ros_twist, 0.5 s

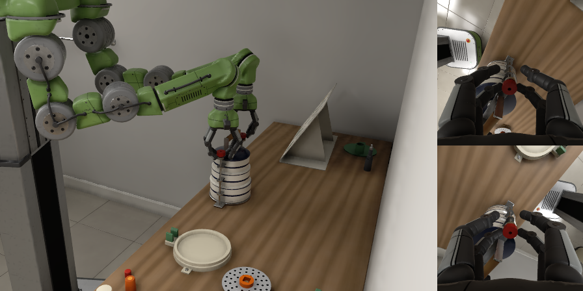R 542 -42 206, 0 0 -100, -98 -20 0, 33, tips 18 -25 147, 18 24 146, -18 20 146, -18 -21 146. L 606 154 202, 0 0 -100, 99 10 0, 33, tips 19 25 147, 18 -25 147, -18 -19 146, -18 18 145. Base. Camera 576 -1199 724, -4 92 -39, 100 5 3

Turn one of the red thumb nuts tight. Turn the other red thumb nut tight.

right_twist: {linear: {x: 0.010, y: 0.003, z: 0.000}, angular: {x: 0.00, y: 0.00, z: 0.61}}
right_gripper: {position: 0.033}
right_thumb: {thumb_x: 0.000, thumb_y: 0.000, thumb_z: 0.000}
right_index: {index_x: 0.000, index_y: 0.000, index_z: 0.000}
right_middle: {middle_x: 0.000, middle_y: 0.000, middle_z: 0.000}
right_ring: {ring_x: 0.000, ring_y: 0.003, ring_z: -0.001}
left_twist: {linear: {x: 0.000, y: 0.000, z: 0.000}, angular: {x: 0.00, y: 0.00, z: 0.00}}
left_gripper: {position: 0.034}
left_thumb: {thumb_x: 0.000, thumb_y: 0.000, thumb_z: 0.000}
left_index: {index_x: 0.000, index_y: 0.000, index_z: 0.000}
left_middle: {middle_x: 0.000, middle_y: 0.000, middle_z: 0.000}
left_ring: {ring_x: 0.000, ring_y: 0.000, ring_z: 0.000}
cmd_vel: {linear: {x: 0.000, y: 0.000}, angular: {z: 0.000}}
